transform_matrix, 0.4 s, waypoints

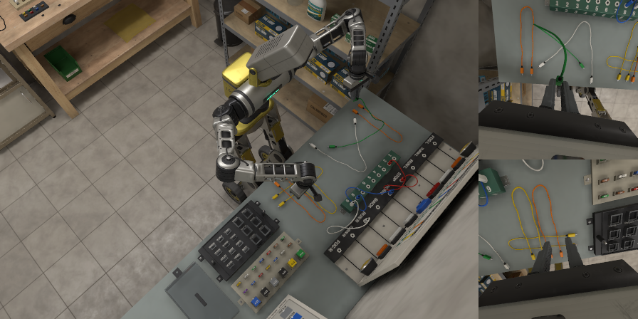R 470 -210 1028, 0 0 -100, 0 -100 0, 28. L 358 270 1115, 22 -4 -98, -15 -99 0, 12. Base. Camera 726 -736 2469, -34 29 -89, 71 70 -5
right matrix: 1.000 -0.001 0.002 0.470 -0.001 -1.000 0.000 -0.210 0.002 0.000 -1.000 1.028; gripper: 0.028
left matrix: 0.963 -0.155 0.219 0.358 -0.150 -0.988 -0.037 0.270 0.222 0.003 -0.975 1.115; gripper: 0.012
base: 0.000 0.000 0.000

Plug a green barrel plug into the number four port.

right matrix: 1.000 0.001 0.016 0.470 0.001 -1.000 -0.002 -0.210 0.016 0.002 -1.000 1.027
left matrix: 0.989 -0.011 0.149 0.394 -0.011 -1.000 -0.003 0.249 0.149 0.002 -0.989 1.005; gripper: 0.000
